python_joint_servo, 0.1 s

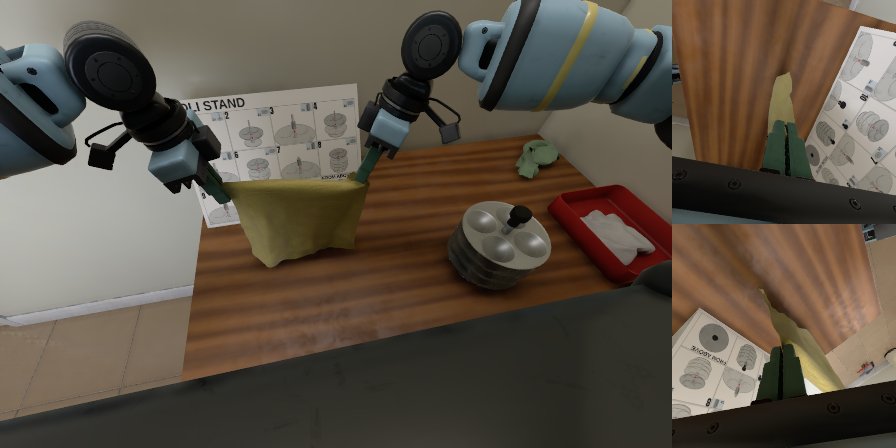R joints 119 42 -96 99 112 -72 -8, 493 -130 237, -6 38 -92, -88 42 22, 2. L joints 115 36 -88 101 99 -83 -24, 491 114 237, 1 -20 -98, 100 1 1, 2. Torso joints 456. Base. Camera 156 -14 562, 58 -12 -80, -20 -98 0
right.servo_j([2.085, 0.725, -1.676, 1.731, 1.952, -1.262, -0.140])
right.gripper.move(0.002)
left.servo_j([2.003, 0.625, -1.528, 1.759, 1.722, -1.452, -0.424])
left.gripper.move(0.002)
torso.move(0.456)
base.move(0.000, 0.000, 0.000)

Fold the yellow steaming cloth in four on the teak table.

right.servo_j([2.061, 0.756, -1.689, 1.803, 1.918, -1.219, -0.078])
right.gripper.move(0.000)
left.servo_j([1.976, 0.649, -1.538, 1.827, 1.692, -1.424, -0.385])
left.gripper.move(0.000)
